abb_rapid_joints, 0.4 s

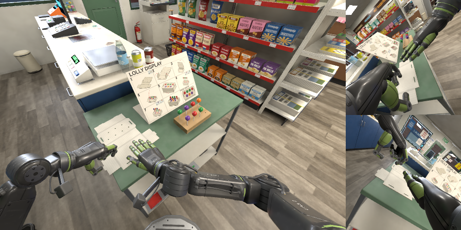R joints 35 16 -78 122 2 -72 50, 330 117 847, 19 22 -96, 72 63 28, 29, tips 55 104 75, 26 141 100, 5 154 102, -17 145 98, -39 121 88. L joints -20 35 21 138 63 -74 -16, 327 257 879, 12 -15 -98, -82 55 -18, 28, tips 16 -17 107, 16 -77 108, 6 -43 75, -10 -40 66, -22 -39 60. Torso joints 411. Base. Camera 101 4 1381, 70 2 -72, 2 -100 0
T_ROB_R: MoveAbsJ [35.3,15.5,-78.0,122.4,1.6,-72.5,50.2], vmax, fine, tool0;
T_ROB_R: g_MoveTo 28.8;
T_ROB_R: Set_thumb [55.5,103.5,74.6];
T_ROB_R: Set_index [26.1,140.7,100.5];
T_ROB_R: Set_middle [4.7,153.9,101.8];
T_ROB_R: Set_ring [-17.4,144.8,97.9];
T_ROB_R: Set_little [-39.2,121.1,87.7];
T_ROB_L: MoveAbsJ [-20.3,35.3,21.1,137.7,62.7,-74.3,-15.9], vmax, fine, tool0;
T_ROB_L: g_MoveTo 28.1;
T_ROB_L: Set_thumb [16.2,-16.9,106.6];
T_ROB_L: Set_index [16.2,-76.6,107.6];
T_ROB_L: Set_middle [6.2,-43.4,74.5];
T_ROB_L: Set_ring [-10.2,-40.3,66.3];
T_ROB_L: Set_little [-21.7,-39.3,59.9];
Set_torso [411.2];
Set_base [0.0,0.0,0.0];

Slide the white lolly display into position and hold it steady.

T_ROB_R: MoveAbsJ [32.6,14.4,-81.9,114.5,-1.2,-65.7,48.4], vmax, fine, tool0;
T_ROB_R: Set_thumb [56.3,103.9,74.7];
T_ROB_R: Set_index [26.8,142.4,97.7];
T_ROB_R: Set_middle [4.8,153.9,101.8];
T_ROB_R: Set_ring [-17.3,144.9,97.7];
T_ROB_R: Set_little [-39.6,123.2,84.5];
T_ROB_L: MoveAbsJ [-24.7,32.8,16.5,134.1,57.6,-68.3,-24.8], vmax, fine, tool0;
T_ROB_L: Set_thumb [16.3,-16.8,107.0];
T_ROB_L: Set_index [16.1,-76.8,107.9];
T_ROB_L: Set_middle [6.1,-43.4,74.6];
T_ROB_L: Set_ring [-10.2,-40.3,65.5];
T_ROB_L: Set_little [-21.4,-39.3,60.0];
